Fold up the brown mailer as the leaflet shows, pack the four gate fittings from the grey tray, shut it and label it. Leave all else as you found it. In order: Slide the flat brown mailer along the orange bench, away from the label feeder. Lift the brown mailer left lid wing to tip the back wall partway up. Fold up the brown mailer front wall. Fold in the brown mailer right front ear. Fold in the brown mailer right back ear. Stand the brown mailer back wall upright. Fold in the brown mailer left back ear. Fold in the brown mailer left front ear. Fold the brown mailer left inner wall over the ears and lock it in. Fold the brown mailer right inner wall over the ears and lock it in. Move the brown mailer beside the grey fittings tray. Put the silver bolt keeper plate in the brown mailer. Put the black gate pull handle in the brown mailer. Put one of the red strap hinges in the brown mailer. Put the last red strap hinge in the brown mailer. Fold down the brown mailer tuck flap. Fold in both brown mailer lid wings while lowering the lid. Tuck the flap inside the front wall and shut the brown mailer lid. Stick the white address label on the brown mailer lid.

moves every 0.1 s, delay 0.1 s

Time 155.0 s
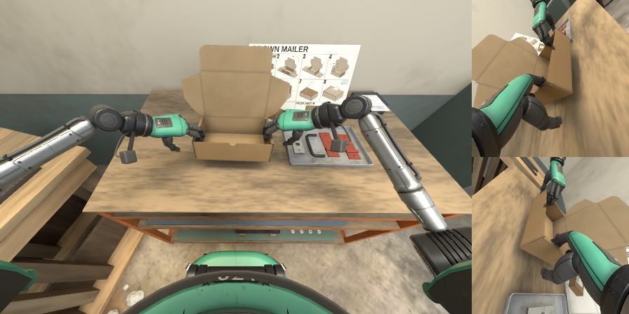C554 R535596337486597521405480526050t515521624i524583625m507588626r490540566l478539560e601581253 L460598333512596526409521463065t515491624i523415625m507407626r490460566l479461560e383556246 E500546

R511519514511502498500 L482520509510495501500i496523497
R511518514510502499500 L482520509509495501500
R512515512508502499500i498475496 L483517508507496501500i496522497
R513512508 L484513505i496521498
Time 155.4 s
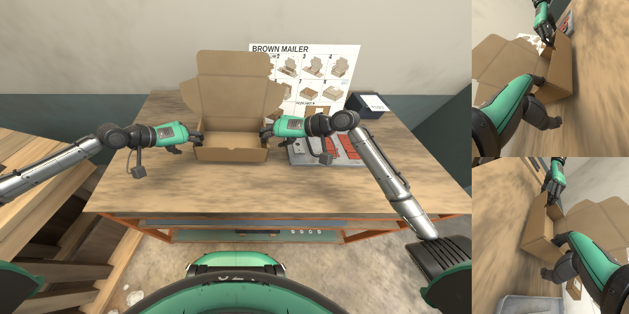C554 R534603342485593534405477521050t515521624i524583625m507588626r490540566l478539560e599584250 L459605336511592539410526464065t515491624i523415625m507407626r490460566l479461560e382557243 E500546

R514508505i498476496 L485509503m498533492
R515506504 L485507503i496520498
R515505504i498476497 L486506503i496519498
R514504505i498477497 L486505502
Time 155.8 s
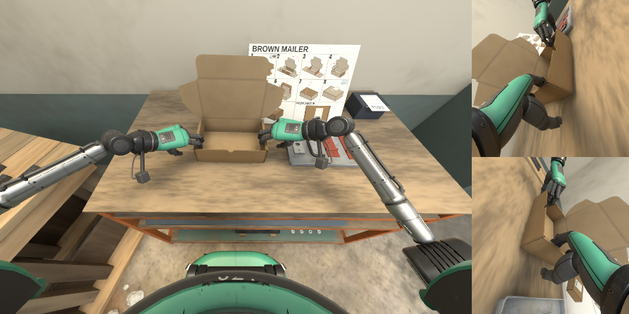C554 R533606343485592537405476519050t515521624i524584625m507588626r490540566l478539560e599585249 L459608337511590542410527465065t515491624i523415626m507407626r490460566l479461560e383559243 E500546

R514503505 L485504502i497518498
hold
Ri498478497 Li497517498
Li496517499
Li496516499
hold
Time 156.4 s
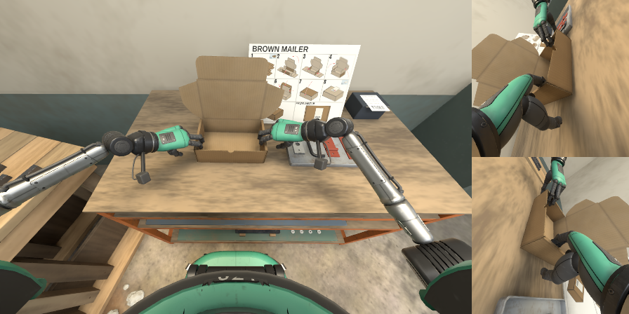C554 R533607343485592537405476519050t515521624i523584625m506588626r490540566l478539560e598585249 L458609337511590542410527465065t515491624i523414625m507407626r490460566l479461560e383559243 E500546

Ri499479497 Li497515499
hold
hold
Ri499480497 Li497514499
hold
Ri499480498m497468490 Li497513499
Ri499481498
Li497512499
hold
hold
Ri499482498 Li497512500
Li496511500
hold
hold
Ri499483498 Li497511500
Ri499483499
hold
Li497511500
Ri500484499 Li497510500
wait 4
Ri499485498
Rm499467489 Li497509500
Rm499467490
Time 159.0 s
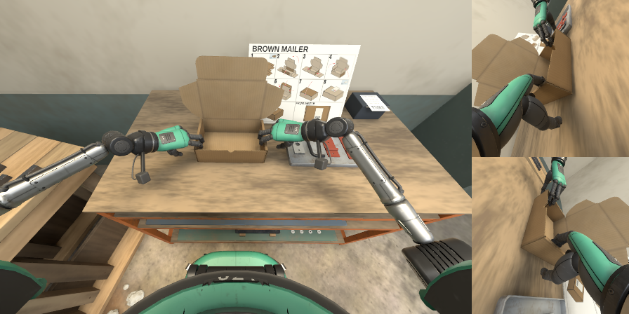C554 R533607343485592537405477519051t515521624i524584626m505589626r490540566l478539560e598585249 L458609337510590542410526465067t515491624i523413625m507406626r490460566l479461560e383559243 E500546

Ri500485499
hold
Ri499486499 Li498509500
hold
Rt500498500i499488500m497476494 L487502502t500499500i498507500m498523496
R510502504t500506499i499492500m499489498r500500499l501500499 L491502502t500495500i499502500m499506499
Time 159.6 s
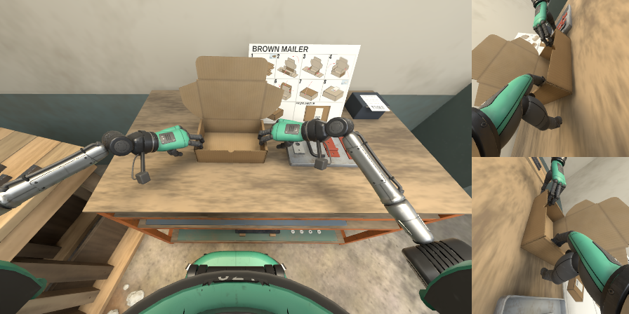C554 R533607343485592537405476519051t515521624i524585625m507589626r490540566l478539560e598585249 L458609337510590542410526465067t515491624i524412625m507406626r490460566l479461560e383559243 E500546

R505502504t501516497i499489500r500500497l501500497 L497502502i500501500m499502499
R499501503t502527492i498483498m499483496 L504501502i500502500m499501500
R494501501t503528490i498479498m499479496r500500497l501500497 L509500501t500496500i499506500m499504500
R491500501t499480503i500497500m499491500r500500502l500500502 L512500500t501482497i498513500m499512500r500500498l500499498
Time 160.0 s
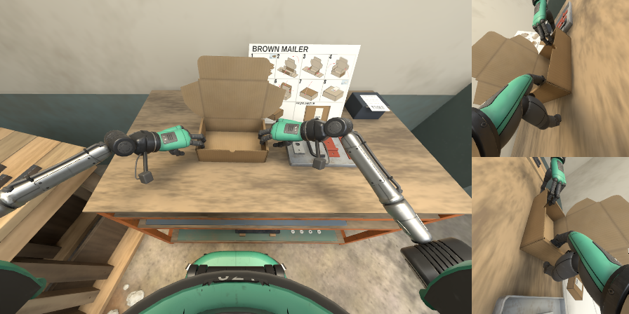C554 R533607344486592538405477521025t516540620i523578625m507582625r490540563l479539557e598585249 L459609338509591542411526463066t515486624i525409625m507401625r490460566l479461560e383560243 E500546

R489500500l500500502 L514500499t503467492i498520499m499520499r500500497l501500497
R492500500i501508501 L511500499t504463488i498521499m500522498l501500497
R495501500i500503500m500501500l500500501 Lt499514503i501500501m500503501r500500499l501500500
Rt500497500m500501500 L501500500i501494501m500502501r500500502l500500502
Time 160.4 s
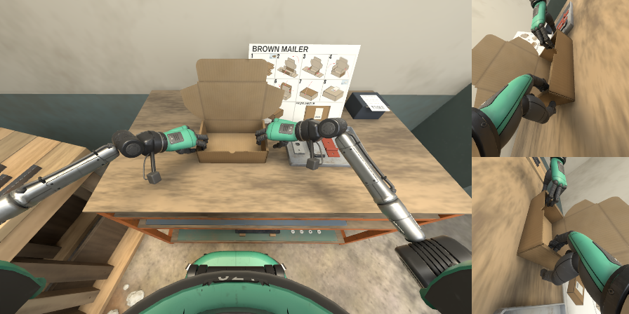C554 R530607344487592538405477522045t515517624i524578625m506577625r490540565l479539559e596586250 L464609338509590542411526462012t518453616i522430624m506422624r490460563l479461557e385563245 E500546

Lt497532507m500500501
Rm500501500 Lt499512501l500500502
Lr500500501l500500501
hold
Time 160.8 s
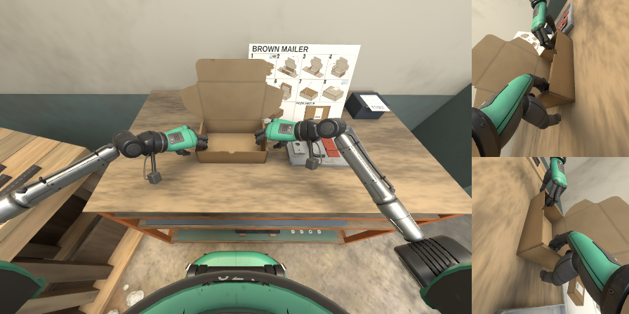C554 R529607344487592538405477522048t515515624i523578625m506578625r490540566l478539559e596586250 L464610338509590542411526462048t515485624i524422625m506422625r491460566l479461559e386563245 E500546

R500499499 L500499499
R500499498 L500499498
hold
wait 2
R497492500 L503492499
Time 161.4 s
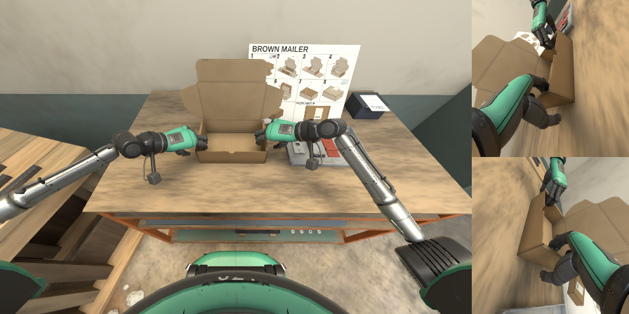C554 R529607343487592538405477522048t515515624i523578625m506578625r490540566l478539559e596586250 L464609337509590542411526462048t515485624i524422625m506422625r491460566l479461559e385563245 E500546

R494483500 L506483499
R494473500 L506472500
R498468500500501500500 L502468500
R503466500500502501500 L498466501499500499500
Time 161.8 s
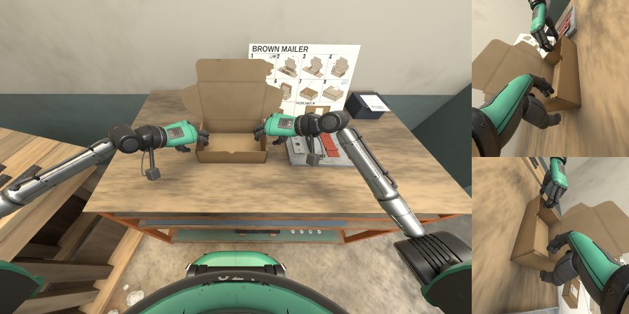C554 R528600343487592538405477522048t515515624i523578625m506578625r490540566l478539559e596585252 L466602337509590542411526462048t515485624i524422625m506422625r491460566l479461559e385562245 E500546

R510469499498504502500 L493469502496499497500
R528480498495510506500 L482477506489498492500
R546492497491517510500e515499477 L471486510482498487500
R558500496489521513500e516501469 L464491512479498484500
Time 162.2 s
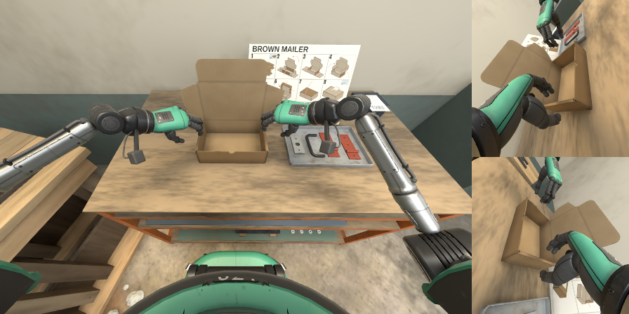C554 R535589343486592535409474532048t515515624i523578625m506578625r490540566l478539559e599582254 L461591338515593533414529458048t515485624i524422625m506422625r491460566l479461559e383557246 E500546

R560501497489522513500e514500469 L463492512478498483500
R561500497489522512500e512498471 L463493512477498483500
R560500497489522512500 L463493513477498483500
R561501496489522513500 L463493513478497483500
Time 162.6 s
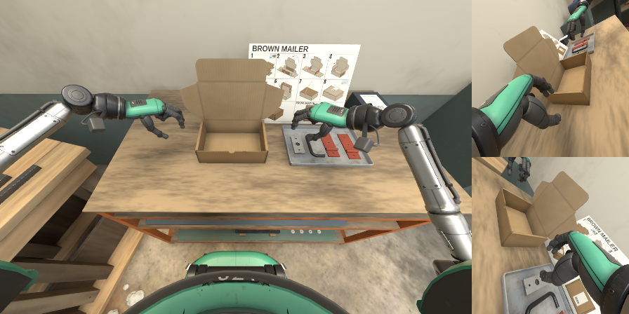C554 R558589342478594526429466562048t515515624i523578625m506578625r490540566l478539559e605582242 L447588342537593506423534446048t515485624i524422625m506422625r491460566l479461559e384557248 E500546

R561501496489522513500 L465494511479497484500
R561501496489522513500 L477496507486498490500
R557501496489521512500 L491498503494500496500
R537501497493514507500
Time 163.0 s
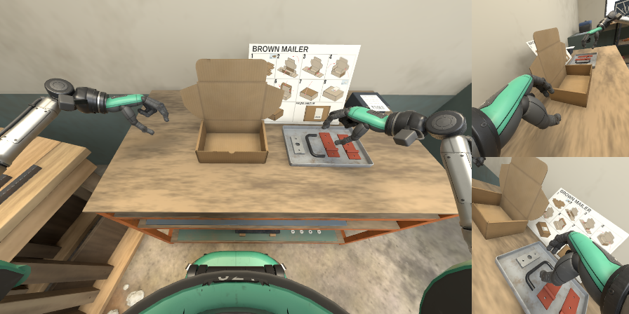C554 R582590340468592520458467584048t515515624i523578625m506578625r490540566l478539559e608581233 L436586344554583486431534436048t515485624i524422625m506422625r491460566l479461559e388559255 E500546

R515500499497506502500
hold
hold
hold
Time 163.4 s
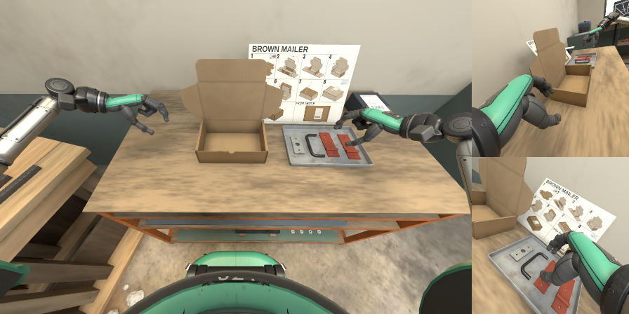C554 R589590340465592519467469589048t515515624i523578625m506578625r490540566l478539559e609581232 L436586345554583486431534437048t515485624i524422625m506422625r491460566l479461559e388559255 E500546

hold
E498499
E481496
E452489
E421483
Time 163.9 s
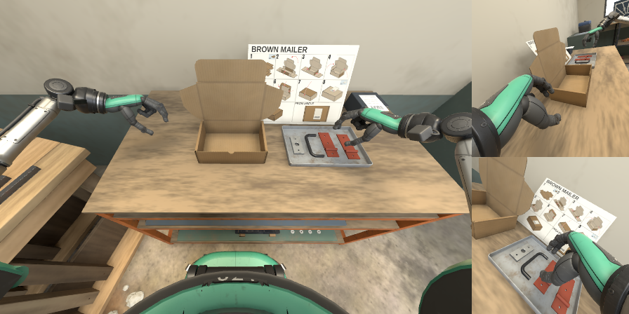C554 R587590341466592518465469589048t515515624i523578625m506578625r490540566l478539559e609581233 L435586344554583487431534436048t515485624i524422625m506422625r491460566l479461559e388559254 E499546

E403478
E407479
E432485
hold
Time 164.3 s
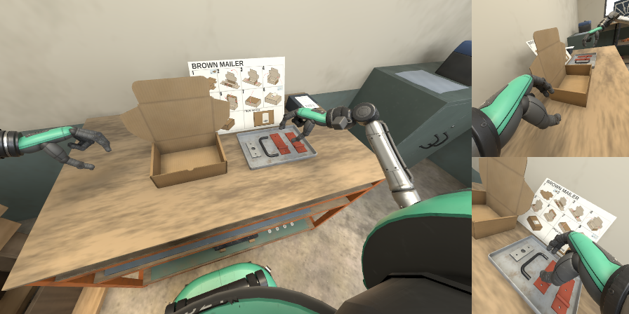C549 R546592361462592506438469573048t515515624i523578625m506578625r490540566l478539559e601583266 L401588314555583505456534417048t515485624i524422625m506422625r491460566l479461559e385561214 E480542

hold
hold
hold
hold
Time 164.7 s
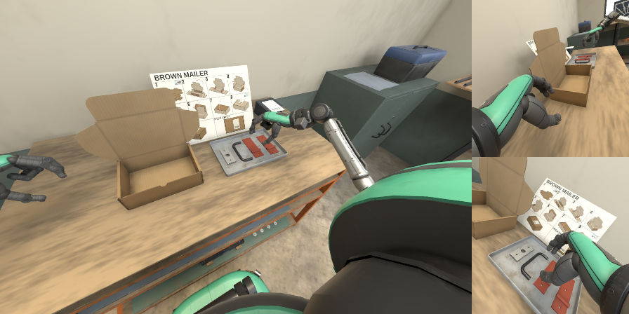C547 R528592365461592501429469564048t515515624i523578625m506578625r490540566l478539559e595583278 L390588300554583512467534412048t515485624i524422625m506422625r491460566l479461559e388561198 E473540

hold
R482508500498507493500t500498500i500501500m500502500
R463516500496514487500t500493500i500507500m500507500e492499514
R451521500496517483500t500487500i500513500m500513500e482501522
R450521500496518482500t500484500i500517500m500516500e471505527
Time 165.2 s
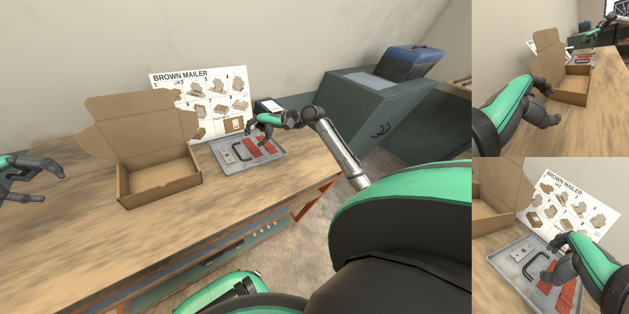C547 R521596365469595501433477570052t515513624i523580625m506580625r490540566l478539559e594583281 L390588300554583512467534412048t515485624i524422625m506422625r491460566l479461559e388562198 E472540

R451521500496518482500t500482500i500517500m500518500
R454521501497518483500t500484499i500515499m500516500
R465523501498513488500
R479524500499507493500
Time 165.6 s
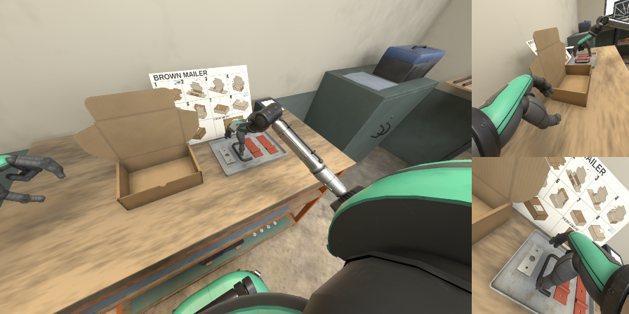C547 R503605365493600500448496586095t515492624i524602625m506601626r490540566l478539559e580585291 L390588299554583512467534412048t515485624i524422625m506422625r491460566l479461559e388561198 E472540

R492517499500503497500
hold
R500501500
hold
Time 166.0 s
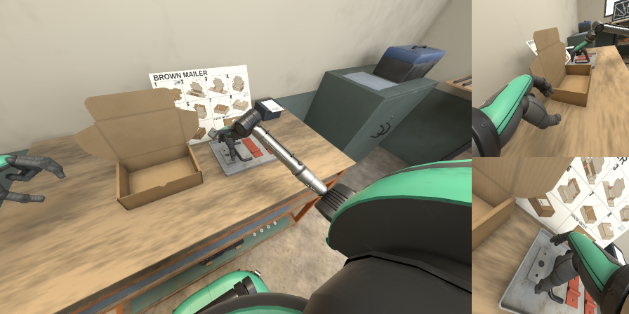C547 R498611365500600500454500589096t515488623i524606624m506606625r490540566l478539559e573587293 L390588299554583512467534412048t515485624i524422625m506422625r491460566l479461559e388561198 E472540

R500500500
R500501500
R501503499
R500505498500501500500
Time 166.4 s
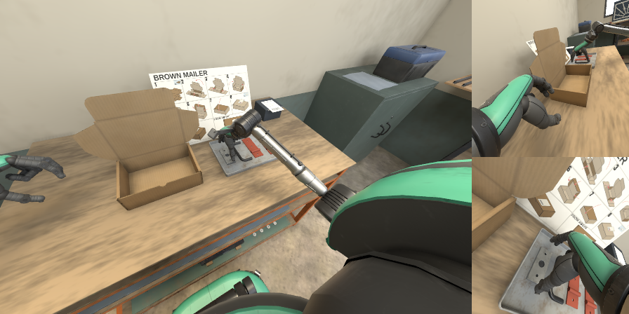C547 R498611365500600500454500589096t515488623i524606624m506606625r490540566l478539559e573587293 L390588299554583512468534412048t515485624i524422625m506422625r491460566l479461559e388561198 E472540

R500505498
R499505498500501500500
R500506498
R500506499
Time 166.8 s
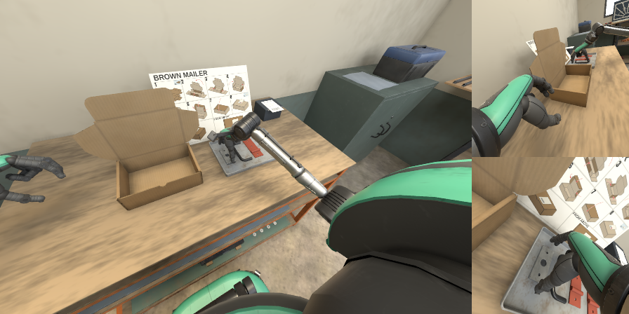C547 R498613364500600500455500590096t515488623i524606624m506606625r490540566l478539559e573588292 L390588299554583512467534412048t515485624i524422625m506422625r491460566l479461559e388561198 E472540

R501506500
R500506500
R500506500
R500506500
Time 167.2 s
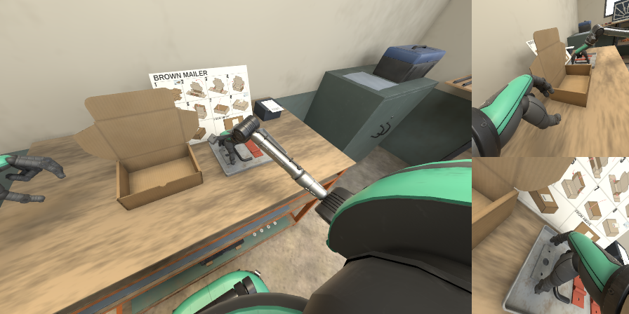C547 R498616364500600500456500590096t515488623i524606624m506606625r490540566l478539559e573588291 L390588299554583512467534412048t515485624i524422625m506422625r491460566l479461559e388561198 E472540

R500506500
R500506499
R500506499
R500506500
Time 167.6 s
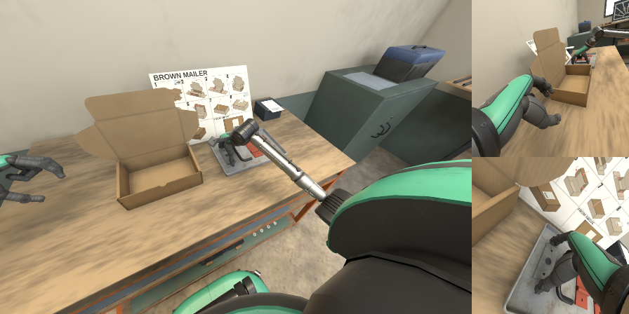C547 R498619364500600500456500590096t515488623i524606624m506606625r490540566l478539559e573589290 L390588299554583512467534412048t515485624i524422625m506422625r491460566l479461559e388561198 E472540

R500499500
hold
hold
hold
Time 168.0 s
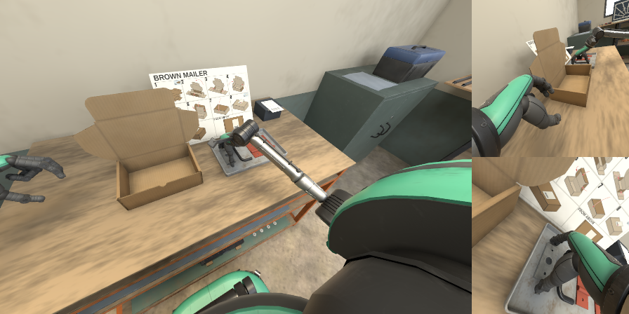C547 R498619364500600500456500590096t515488623i524606624m506606625r490540566l478539559e574589290 L390588299554583512467534412048t515485624i524422625m506422625r491460566l479461559e388561198 E472540

hold
hold
R500500500
hold
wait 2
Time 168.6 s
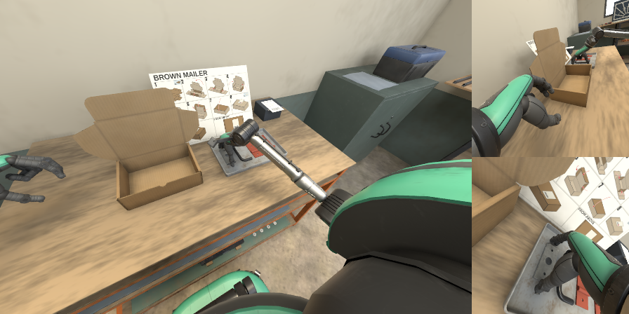C547 R498619364500600500456500590096t515488623i524606624m506606625r490540566l478539559e573589290 L390588299554583512467534412048t515485624i524422625m506422625r491460566l479461559e388561198 E472540

Rt500509501i500496501m500495500
hold
Rt500508501i500495501m500495500
Rt500501500i500494500m500495500
Rm500495500
Ri500501500m500495500
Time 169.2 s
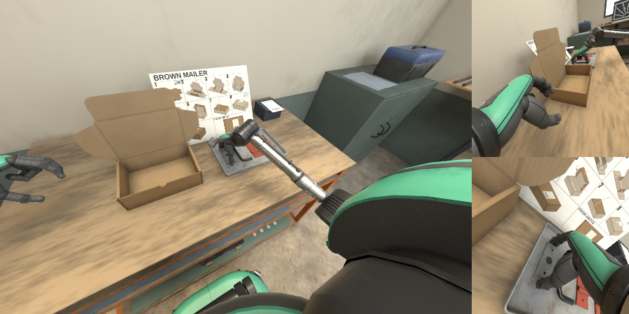C547 R498619364500600500456500590089t515496624i523600626m506601625r490540566l478539559e573589290 L390588299554583512467534412048t515485624i524422625m506422625r491460566l479461559e388561198 E472540

Rm500495500
Rm500494500
Rt500509502i500495501m500497501
Rt500524502i500487502m500490501r500501498l500501498
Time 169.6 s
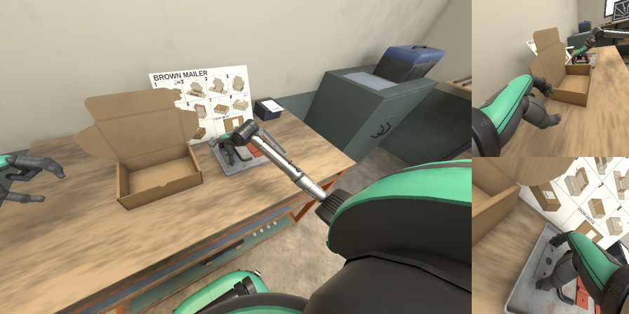C547 R498619364500600500456500590090t515494624i523601625m506597625r490540566l478539559e573589290 L390588299554583512467534412048t515485624i524422625m506422625r491460566l479461559e388561198 E472540

Rt501538499i499481501m500484499r500500497l501500497
R500501500t501540497i499481501m500480498l501501497
Rr500500497l501501498
Rt502538498m500480499r500500497l501501498
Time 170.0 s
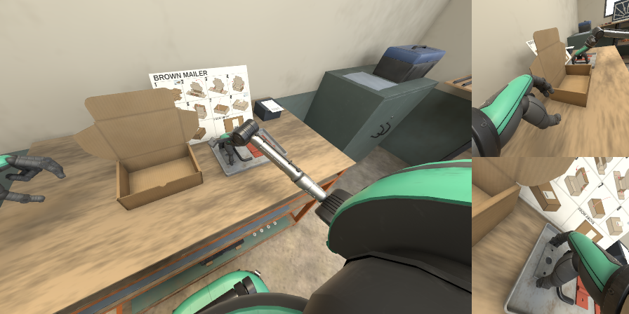C547 R498619364500600500456500590084t515498625i524597626m506597625r490540563l479540556e573589290 L390588299554583512467534412048t515485624i524422625m506422625r491460566l479461559e388561198 E472540

R500497500l500500498
R500490500r500500497l500500498
R501479499500499500500
R501466497500498500500r500501497l500501498
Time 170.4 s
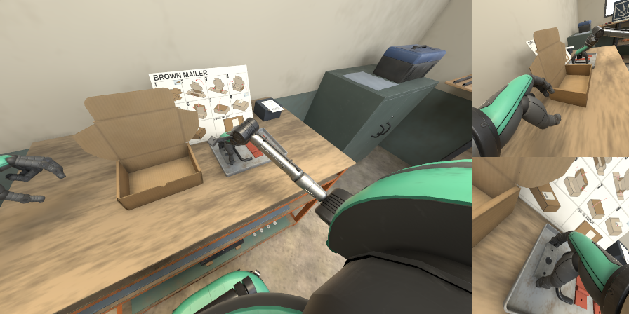C547 R498617364500600500456500590084t515498625i524597626m506597625r490540560l479540554e573588290 L390588299554583512467534412048t515485624i524422625m506422625r491460566l479461559e388561198 E472540

R504462489500492500500
R507465478500483500500
R506470466500476500500r500501498l500501498
R498470458500472500500
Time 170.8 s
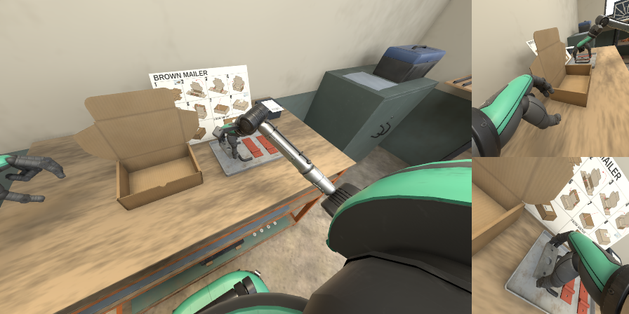C547 R500604358500600500442500582084t515498625i524597626m506597625r490541557l478541552e577585292 L390588299554583512468534412048t515485624i524422625m506422625r491460566l479461559e388561198 E472540

R487468454499470500500
R475467454499469500500r500502499
R465468458499468500500
R458470463499468500500
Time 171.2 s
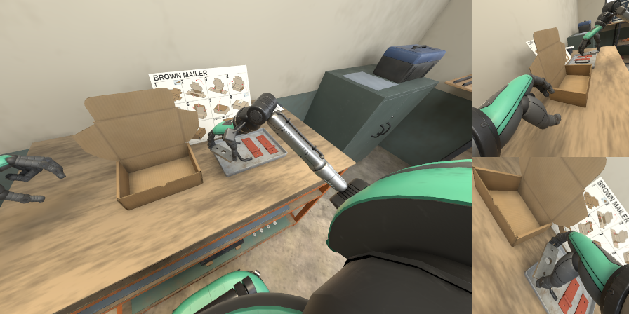C547 R494591341501600501415500552084t515498625i524597626m506597625r490543556l478542551e582582294 L390588299554583512467534412048t515485624i524422625m506422625r491460566l479461559e388561198 E472540

R453474471499469500500
R450481480499469500500
R450490491500469501500
R452500500500469501500
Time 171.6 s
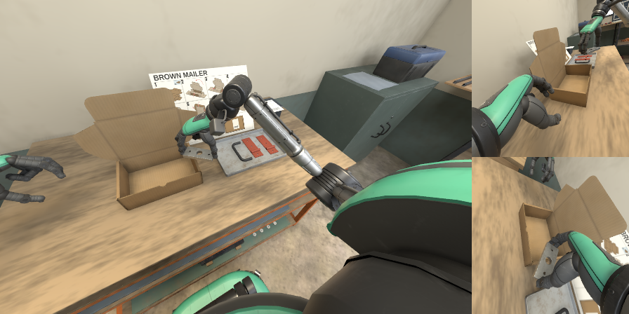C547 R478583331501600500401501517084t515498625i524597626m506597625r490543555l478542550e567579303 L390588299554583512467534412048t515485624i524422625m506422625r491460566l479461559e388561198 E472540

R456512504500470501500
R461522504499470501500
R469530499500472501500
R478535492500477501500
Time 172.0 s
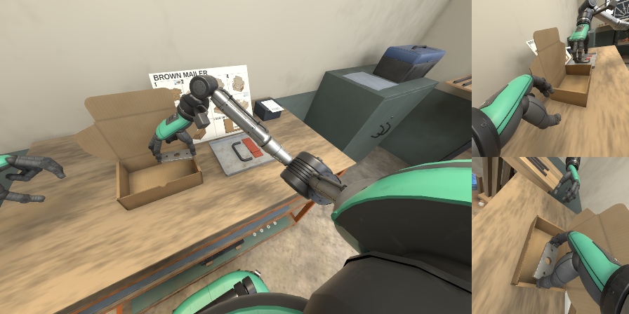C547 R459588331501600500405501470084t515498625i524597626m506597625r490543555l478542550e550576308 L390588299554583512467534412048t515485624i524422625m506422625r491460566l479461559e388561198 E472540

R487539490500486501500
R495540494500494500500
R499541498
R501541500
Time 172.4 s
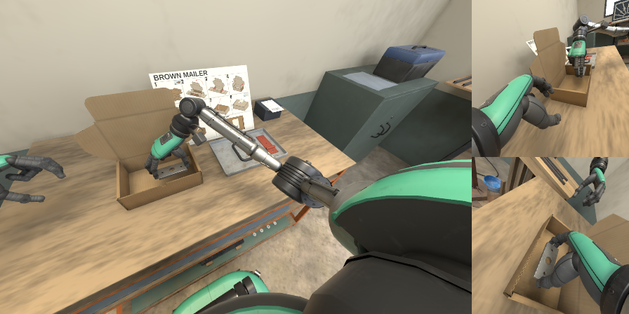C547 R454604328501600500412501453084t515498625i524597626m506597625r490543555l478542550e545578306 L390588299554583512467534412048t515485624i524422625m506422625r491460566l479461559e388561198 E472540

R501532499
R500516500
hold
hold
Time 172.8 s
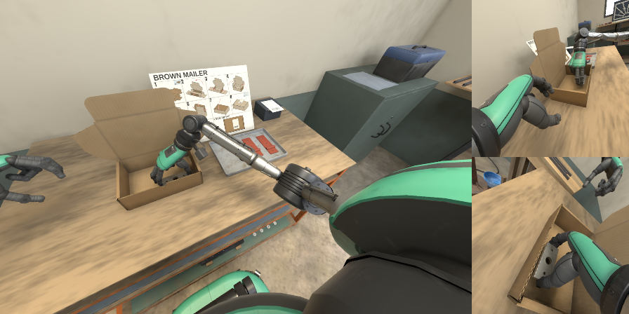C547 R454615328501600500411500454084t515498625i524597626m506597625r490543555l478542550e546581303 L390588299554583512467534412048t515485624i524422625m506422625r491460566l479461559e388561198 E472540

hold
hold
R501498500
hold
hold
R500498500
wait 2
R500500499
R500502499
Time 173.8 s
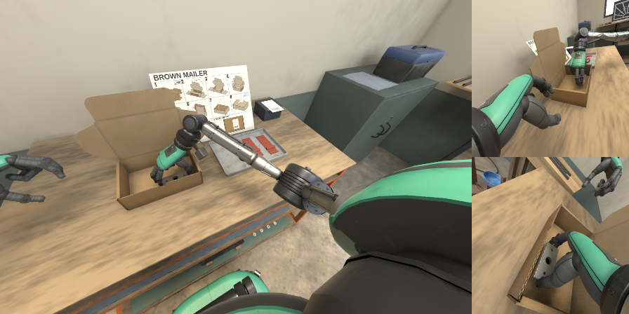C547 R454615328501600500411501454084t515498625i524597626m506597625r490543555l478542550e546581303 L390588299554583512467534412048t515485624i524422625m506422625r491460566l479461559e388561198 E472540

R500504499
R501504500
R501504500
R500505500
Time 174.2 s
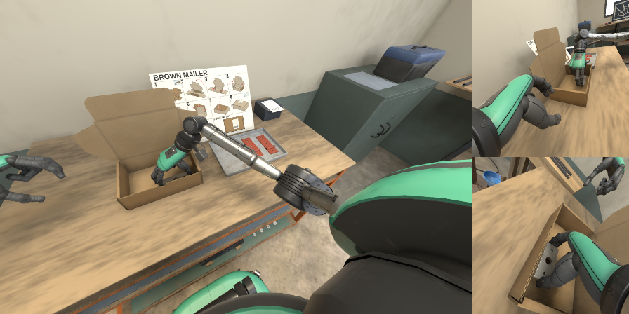C547 R454616328501600500411501454084t515498625i524597626m506597625r490543555l478542550e546582303 L390588299554583512467534412048t515485624i524422625m506422625r491460566l479461559e388561198 E472540

R500505500
R500505499
R500504500
R500505500
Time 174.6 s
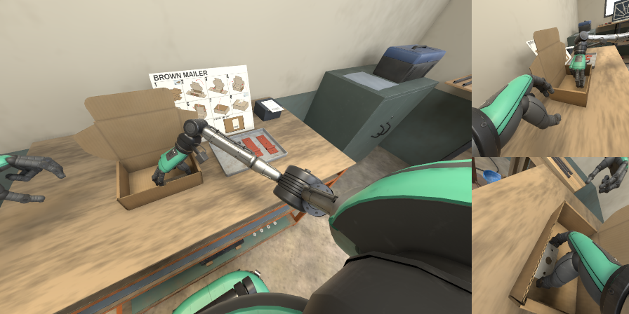C547 R454619328500600500411500454084t515498625i524597626m506597625r490543555l478542550e546582302 L390588299554583512467534412048t515485624i524422625m506422625r491460566l479461559e388561198 E472540

R501499500
hold
hold
R500499500
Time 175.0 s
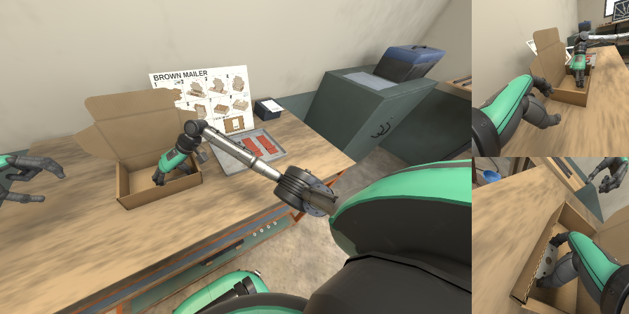C547 R454619328500600500411500454084t515498625i524597626m507597625r490543555l478542550e546582302 L390588299554583512468534412048t515485624i524422625m506422625r491460566l479461559e388561198 E472540

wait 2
Rt501525501i499487502m499487500
R500498500t500506501i500497501m500497501
Rt500499500i500501500m500501500
R500497500t500499500i500502500m500502500
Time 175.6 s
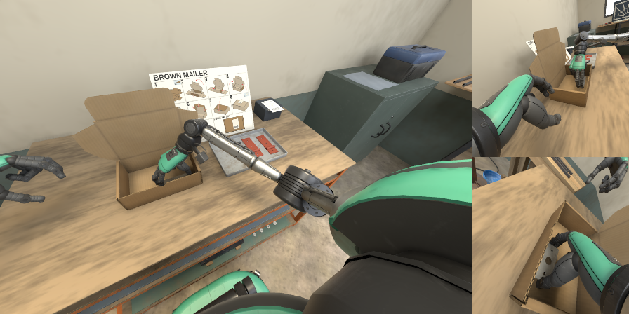C547 R454618328500600500411500454086t515497625i524597626m506598626r490543555l478542550e546582302 L390588299554583512467534412048t515485624i524422625m506422625r491460566l479461559e388561198 E472540

R500497499t500499500i500502500m500502500
R500495499t500499500i500502500m500502500
R501487499t500495499i500505499m500506500r500499502l500499501
R501475500t500495499i500504499m500505500r500496504l501498505
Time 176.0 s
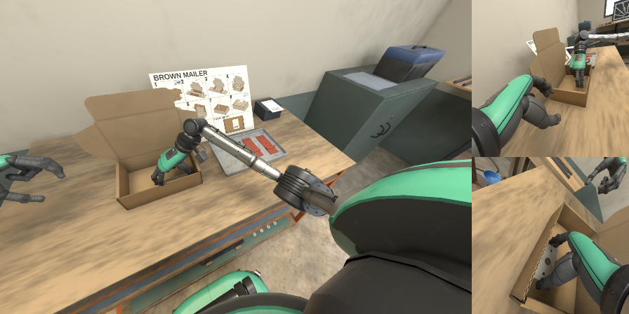C547 R454617328500600500411500454091t515495624i524600626m506600626r490543555l478542550e546582303 L390588299554583512467534412048t515485624i524422625m506422625r491460566l479461559e388561198 E472540

R500463499r500499505l500499504
R500455498t500498500i500501500r500499503l501498504
R502451495r500500506l501499504
R504453493t500499500l501499504
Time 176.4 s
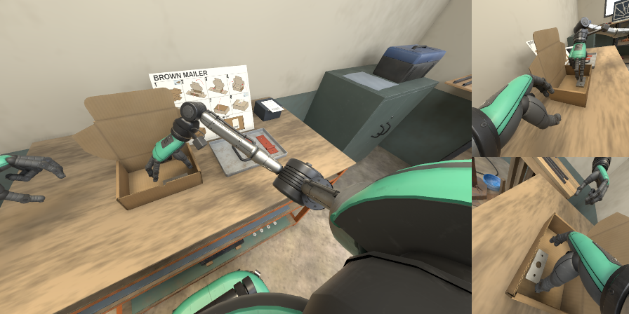C547 R454602328500600500411500454096t515490623i524605625m506605626r490541560l478539555e545579305 L390588299554583512467534412048t515485624i524422625m506422625r491460566l479461559e388561198 E472540

R503469495
R501487498r500500502
Rl500500501
R500500500
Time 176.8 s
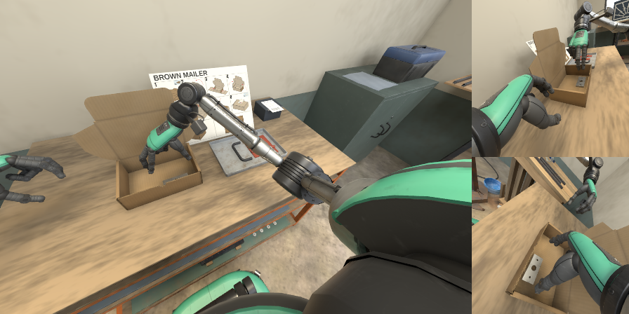C547 R455592326500600500411501454096t515489623i524603625m506605626r490540565l479539559e545576308 L390588299554583512467534412048t515485624i524422625m506422625r491460566l479461559e388561198 E472540

hold
Ri499501499m500499500
Ri497502499m499483499
Rt500499500i494503499m498456485
Ri493504498m499444461
